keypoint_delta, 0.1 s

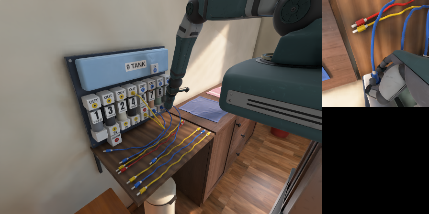R 45 447 931, -1 48 88, -36 82 -45, 5, tips 21 34 106, 18 64 110, 6 45 63. Camera 550, -1 45 89, 100 2 0

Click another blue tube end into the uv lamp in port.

R499495494502494503496507496t497494501i499503499m500500506
